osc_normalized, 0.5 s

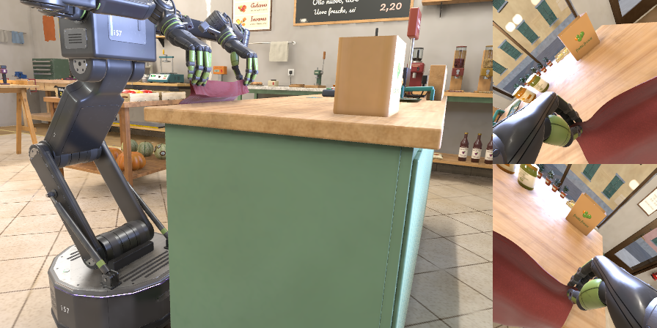R 477 -115 943, 8 0 -100, 100 0 8, 0, tips 16 40 124, 22 54 125, 4 52 125, -13 47 122, -28 49 110. L 483 123 944, 8 0 -100, -100 0 -8, 0, tips 15 -39 124, 21 -54 126, 4 -53 124, -13 -48 122, -28 -50 110. Camera 1068 -929 948, -46 86 -23, 88 48 2

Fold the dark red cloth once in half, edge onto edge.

[-0.204, -0.001, -0.225, 0.003, -0.026, -0.007, 1.00, 0.000, 0.000, 0.000, 0.000, 0.000, 0.000, 0.000, 0.000, 0.000, 0.000, 0.000, 0.000, 0.000, 0.000, 0.000, -0.216, 0.004, -0.225, -0.003, -0.019, -0.003, 1.00, 0.000, 0.000, 0.000, 0.000, 0.000, 0.000, 0.000, 0.000, 0.000, 0.000, 0.000, 0.000, 0.000, 0.000, 0.000]
